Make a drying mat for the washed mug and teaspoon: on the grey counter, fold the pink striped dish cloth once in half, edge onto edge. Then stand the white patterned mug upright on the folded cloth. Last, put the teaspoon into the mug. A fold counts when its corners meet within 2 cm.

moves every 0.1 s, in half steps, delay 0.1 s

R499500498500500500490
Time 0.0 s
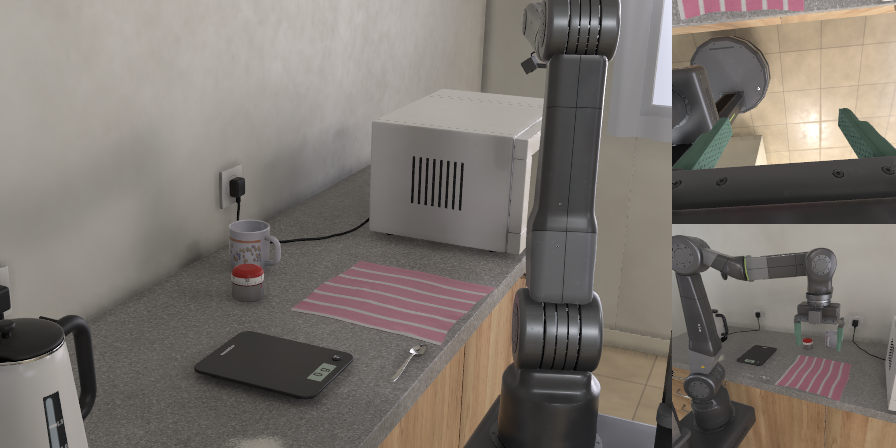C518 R607603670500600500544500590110e583535582

R491510505500506500500
R480526514500514500474
R467544523500522500500
R460558531500532500483
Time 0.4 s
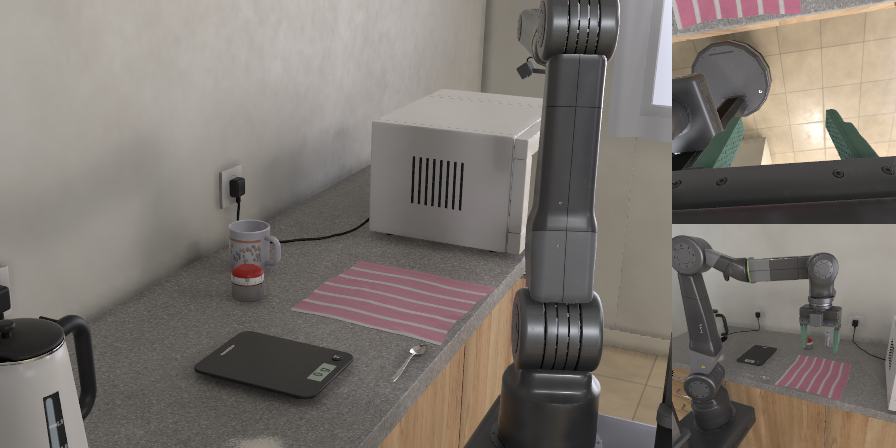C518 R605607673500600500550500586084e583535583

R457566535500536500500
R455570536502536499483
R456570533502536499500
R458570532500536500489
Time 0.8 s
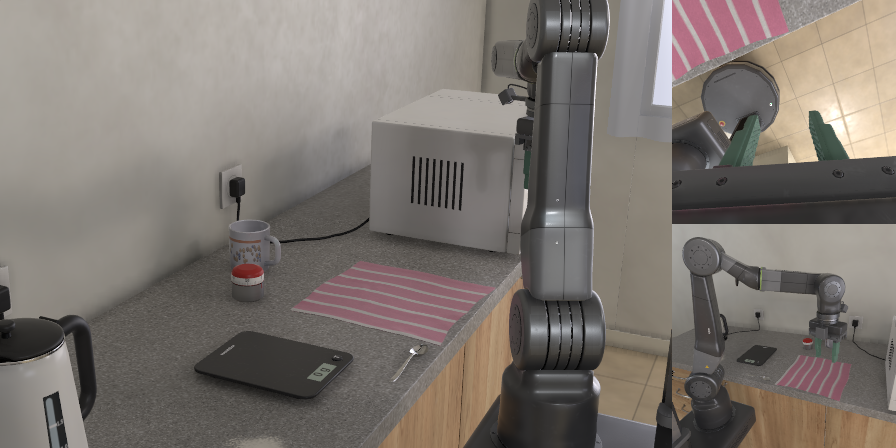C518 R595622681500600500571500570050e582537592

R460572531501534502500
R460574531503532501500
R462580531502530499500
R462584531500528500497
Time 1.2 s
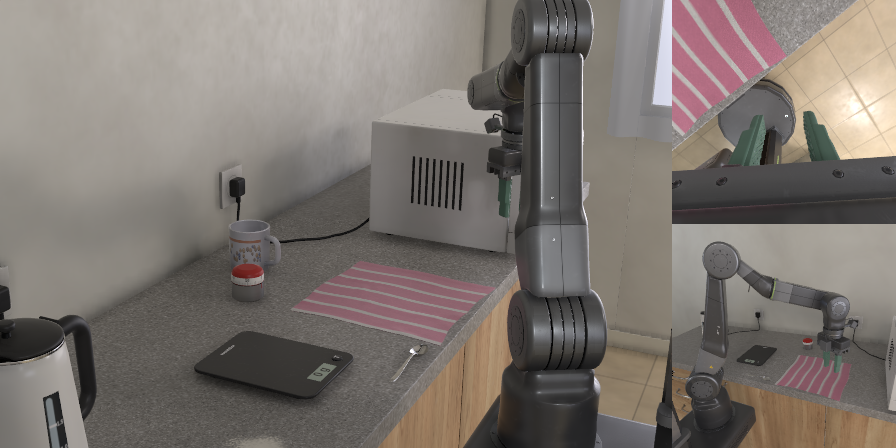C518 R587639688500600500587500549039e579540603

R463582530501524502500
R470574524501520502500
R477558516500516500500
R483542511502512499500
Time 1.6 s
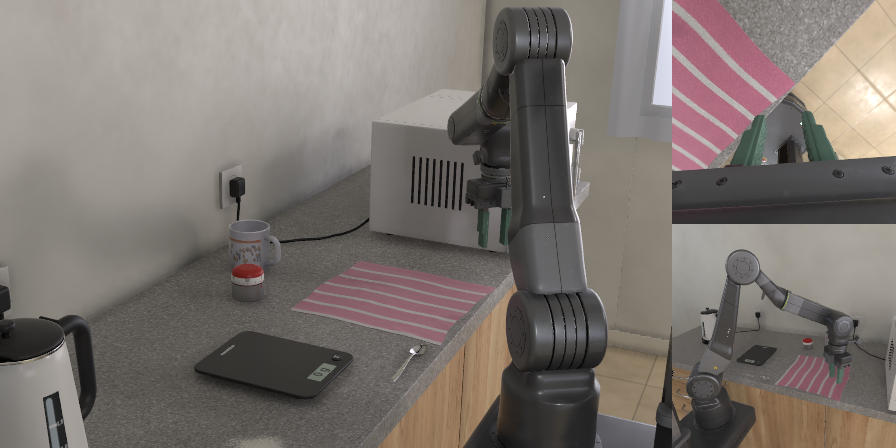C518 R579656695500600499594500533036e575545617

R491522505503508501500
R497506499
R499500498500500500500
hold
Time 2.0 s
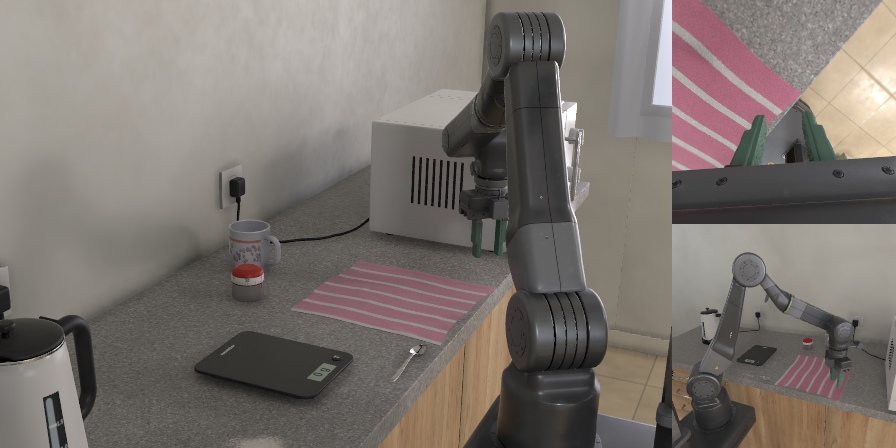C518 R578661696500600500596500529036e574547621

hold
R501498497
hold
R502496495
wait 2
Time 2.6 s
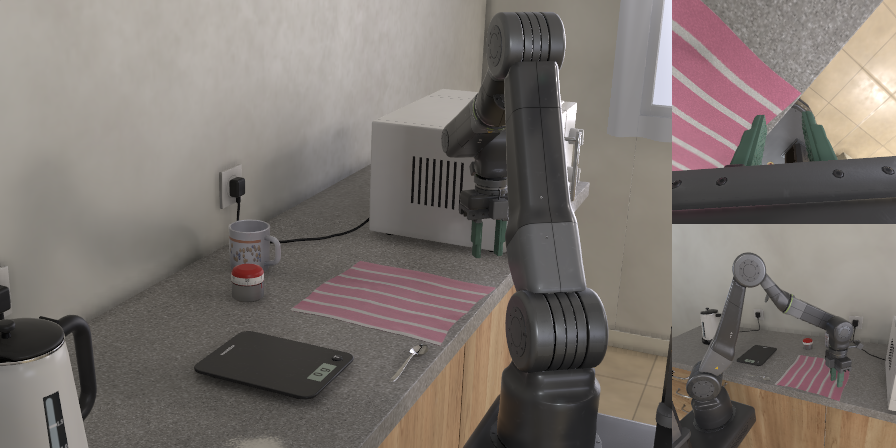C518 R578661696500600500596500529036e574547621

hold
R500518500
R498538501
R498548501
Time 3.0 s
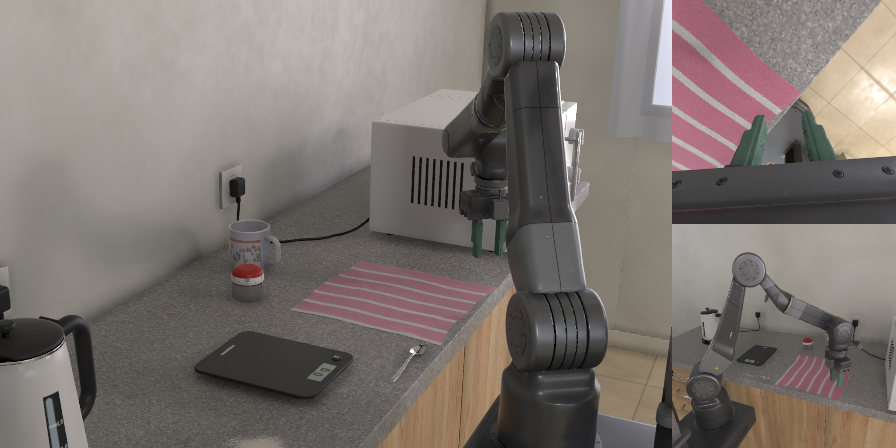C518 R578662696500600500596500529036e573548621

R497548499
R497544499500498500500
R497536499
R499530498
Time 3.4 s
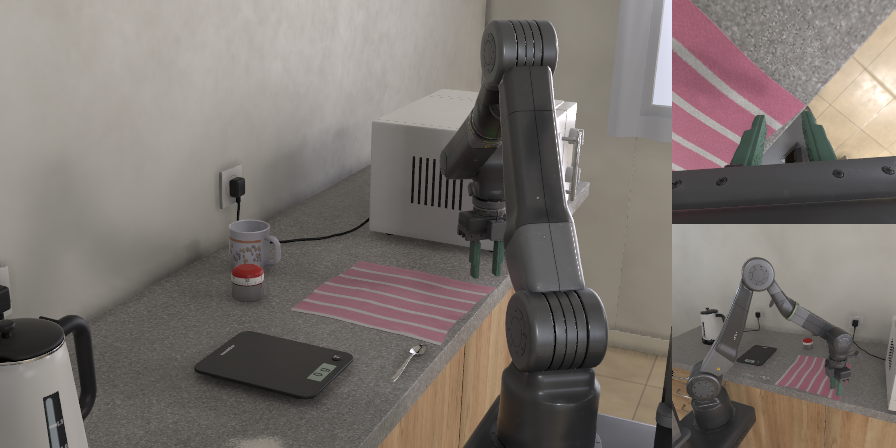C518 R577673696500600500596500530036e572552628

R501524497
R501514497
hold
hold
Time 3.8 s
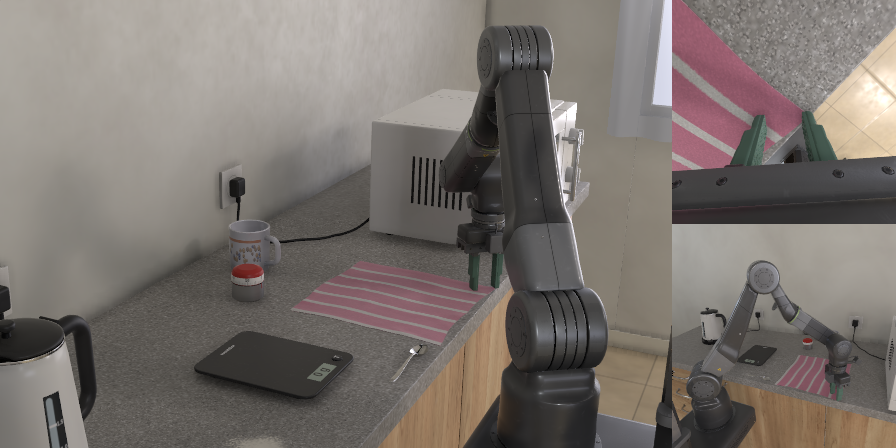C518 R577678696500600500595500530036e572554631

hold
R499500498
R499502498
R501504497
R501504497
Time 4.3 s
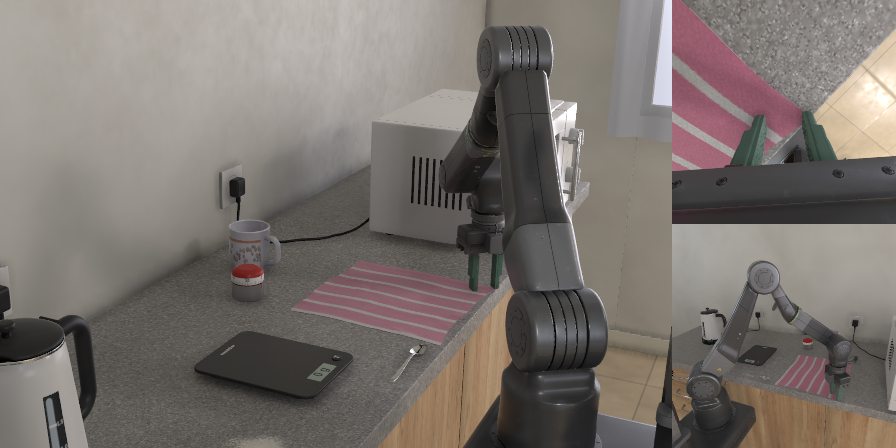C518 R577678696500600500595500530036e572554631

R501504497
R499504498500500500497
R499504498500500500490
R496504497500500500490
R491504496500500500490
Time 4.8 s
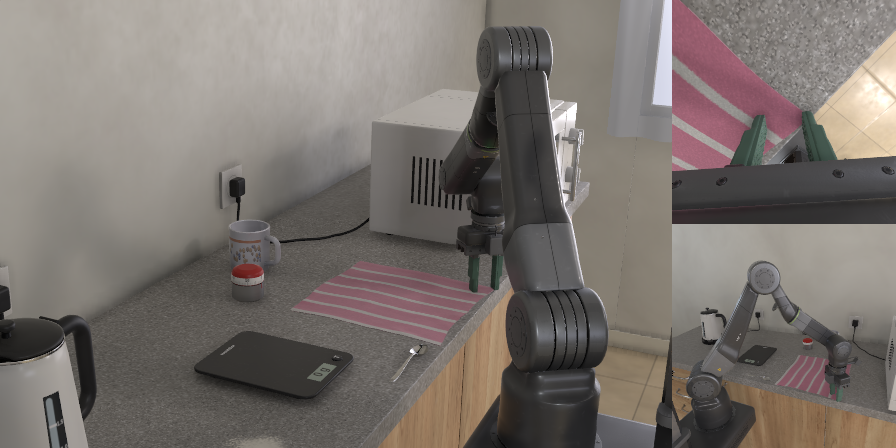C518 R577679696500600500595500530033e572554632

R490504494500500500492
R490504494500500500490
R491504496500500500490
R491504496500500500492
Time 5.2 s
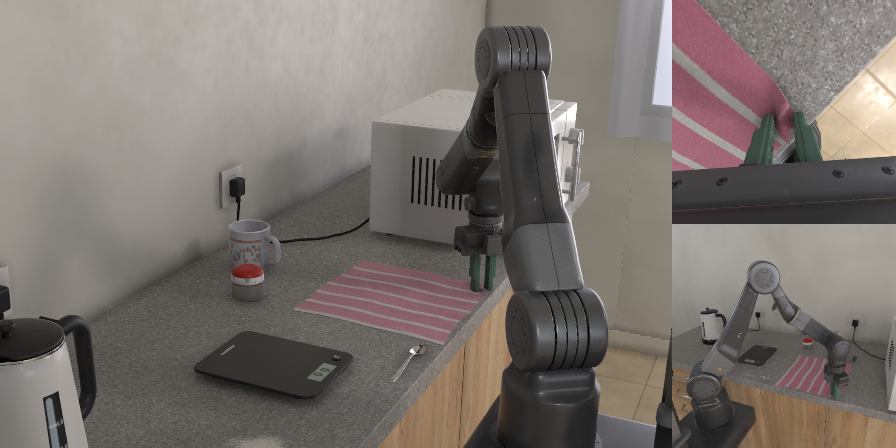C518 R576679696500600500595500530016e571554631

R488504495500500500492
R490504494500500500495
hold
hold
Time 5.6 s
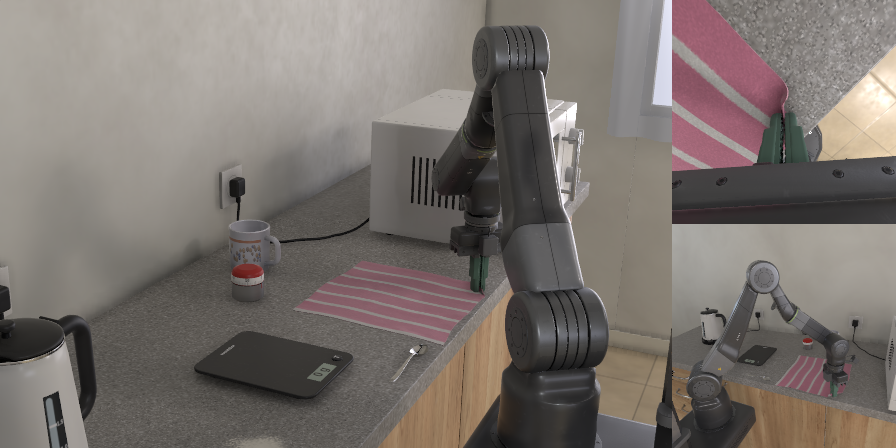C518 R574679695501600500595499530002e570554631

hold
R482484491
R464462482500498500500
R448448477500494500500
R440448474500492500500
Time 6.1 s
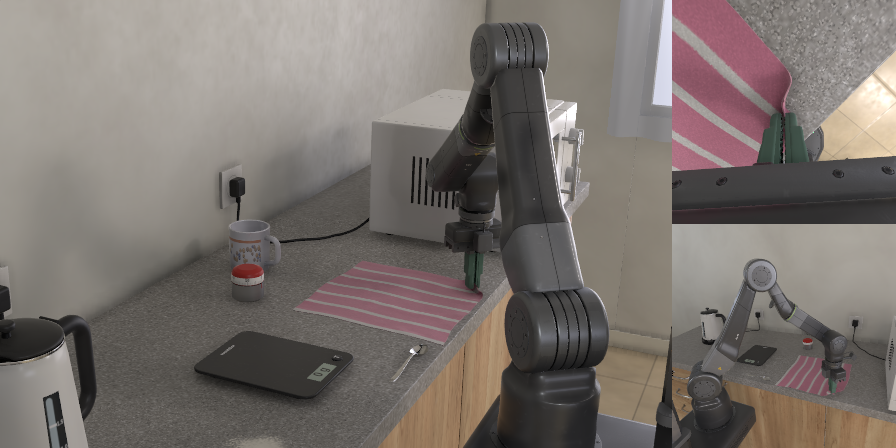C518 R570675694501600500595499530002e568552627

R433454473498488501500
R427462472499486503500
R424472469501482502500
R422480465500476500500
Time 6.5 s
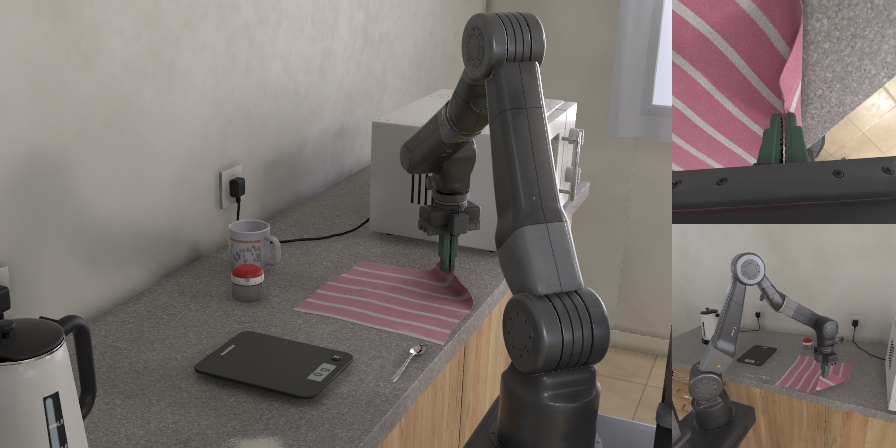C518 R555665688500600500592500538002e564547618

R426490459500472500500
R432498454500470500500
R443504448500466500500
R454506445498464501500
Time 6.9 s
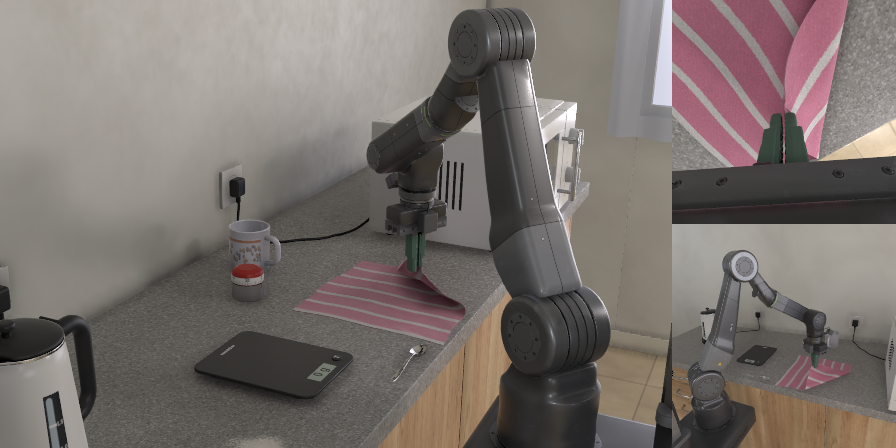C518 R539663680501600500583499556002e559545611

R468508445499464503500
R477510446501464502500
R487508448500464500500
R494506454500464500500
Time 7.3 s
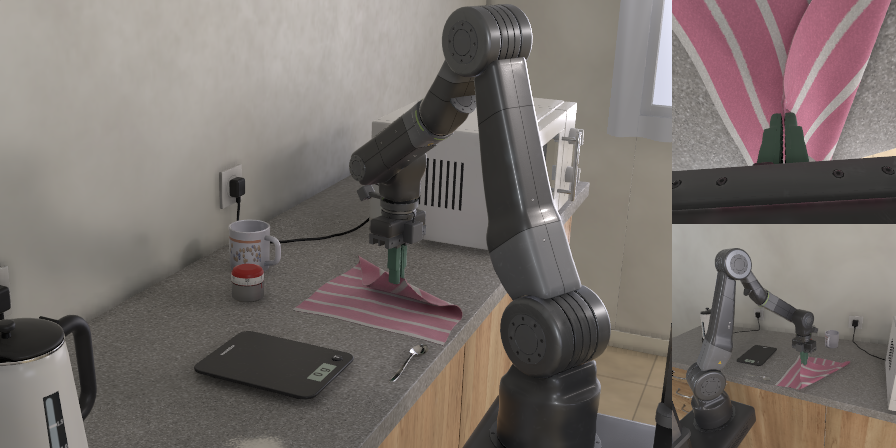C518 R531665668500600500564500577002e556543605

R503504456500464500500
R509502460500464500500
R511502461498464501500
R515502463498464501500
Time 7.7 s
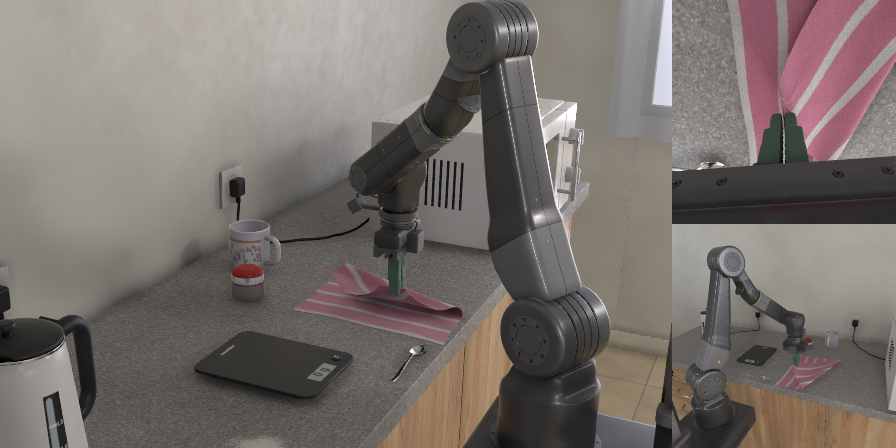C518 R531666659500600501541499591002e558541600

R520500463500464500500
R522502464500464500500
R522502469500464500500
R524502472500464500500
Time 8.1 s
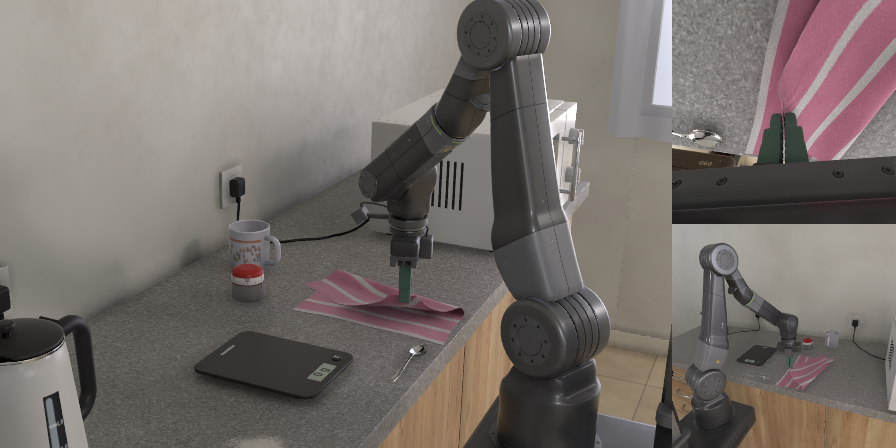C518 R535667651500600500514500599002e561539595

R523500475500464500500
R522500478500466500500
R521502480500470500500
R519500484500474500500
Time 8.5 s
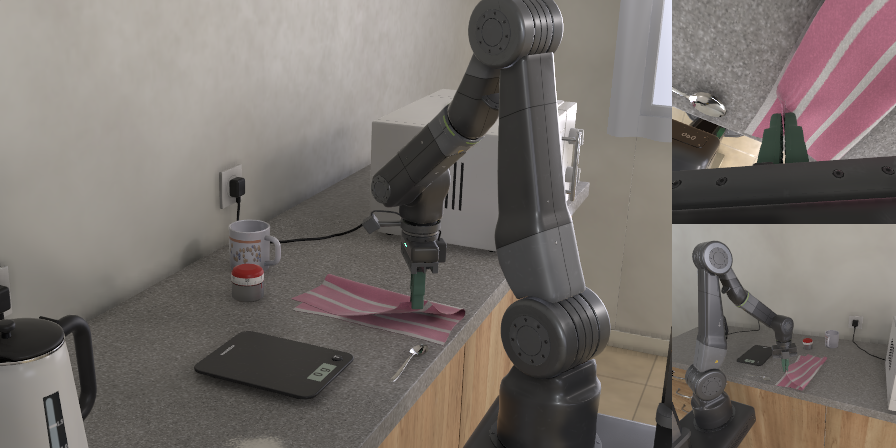C518 R540667646500600500487500599002e564538591

R514500488499480498500
R510500493500486500500
R504500496500492500500
hold
